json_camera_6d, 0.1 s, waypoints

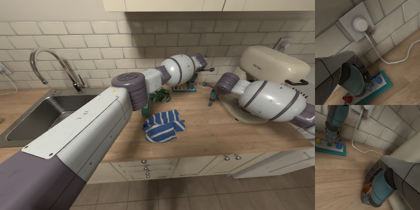R 389 -27 758, 0 71 71, 54 -59 60, 42, tips 21 27 153, 30 89 155, 5 90 155. L 260 -169 849, 0 70 71, -5 71 -70, 12, tips 22 -42 153, 30 -73 154, 6 -76 154. Base. Head -5 45. Camera 1449, 0 -71 -71
{"right": {"position": [0.389, -0.027, 0.758], "rotation": [-0.843, -0.382, 0.378, 0.537, -0.594, 0.599], "gripper": 0.042, "thumb": [0.021, 0.027, 0.153], "index": [0.030, 0.089, 0.155], "middle": [0.005, 0.090, 0.155]}, "left": {"position": [0.260, -0.169, 0.849], "rotation": [0.999, 0.032, -0.033, -0.046, 0.712, -0.700], "gripper": 0.012, "thumb": [0.022, -0.042, 0.153], "index": [0.030, -0.073, 0.154], "middle": [0.006, -0.076, 0.154]}, "base": [0.000, 0.000, 0.000], "head": [-0.086, 0.785]}

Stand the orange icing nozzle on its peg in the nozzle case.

{"right": {"position": [0.389, -0.027, 0.758], "rotation": [-0.843, -0.388, 0.372, 0.537, -0.590, 0.603], "gripper": 0.034, "thumb": [0.021, 0.030, 0.153], "index": [0.030, 0.085, 0.155], "middle": [0.005, 0.086, 0.155]}, "left": {"position": [0.260, -0.166, 0.851], "rotation": [0.999, 0.032, -0.033, -0.046, 0.713, -0.700], "gripper": 0.000, "thumb": [0.024, -0.052, 0.150], "index": [0.030, -0.066, 0.152], "middle": [0.006, -0.072, 0.153]}, "base": [0.000, 0.000, 0.000], "head": [-0.086, 0.785]}
